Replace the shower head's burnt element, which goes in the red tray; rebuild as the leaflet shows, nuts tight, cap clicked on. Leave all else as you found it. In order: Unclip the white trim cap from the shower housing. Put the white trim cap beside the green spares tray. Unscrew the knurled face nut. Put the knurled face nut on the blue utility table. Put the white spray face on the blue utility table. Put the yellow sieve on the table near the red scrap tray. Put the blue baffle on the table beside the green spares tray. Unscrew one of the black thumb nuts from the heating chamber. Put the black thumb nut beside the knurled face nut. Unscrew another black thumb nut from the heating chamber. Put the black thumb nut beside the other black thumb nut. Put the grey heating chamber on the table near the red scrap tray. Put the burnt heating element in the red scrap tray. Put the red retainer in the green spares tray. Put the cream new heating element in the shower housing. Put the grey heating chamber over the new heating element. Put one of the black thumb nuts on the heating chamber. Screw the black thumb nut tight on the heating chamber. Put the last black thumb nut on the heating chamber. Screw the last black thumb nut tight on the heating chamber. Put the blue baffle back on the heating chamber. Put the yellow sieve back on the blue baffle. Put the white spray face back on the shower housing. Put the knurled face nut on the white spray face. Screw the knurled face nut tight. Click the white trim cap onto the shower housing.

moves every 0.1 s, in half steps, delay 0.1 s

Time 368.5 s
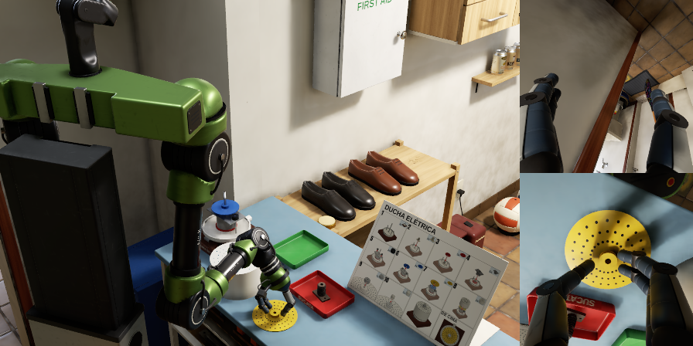C530 R510814593500600500410500543032t500475646i512524646m488524646e454748525 L289758729479588543463533413126t500575645i512426647m488426647e338727643

hold
R502504499
Rt500504500i500496500m500496500
Rt500505500m500495500
Ri500496500
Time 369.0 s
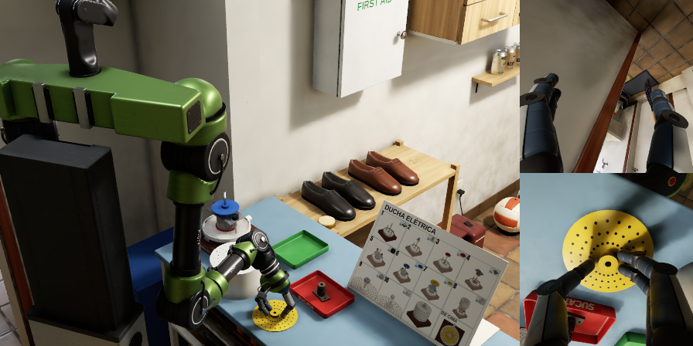C530 R510816593500600500410500543032t500475645i512524646m488524646e454748525 L289758729479588543463533413126t500575645i512426647m488426647e338727643

Rt500505500i500496500m500495500
Rt500505500i500496500m500495500
Ri500501500m500501500
Rt500505500i500501500m500501500
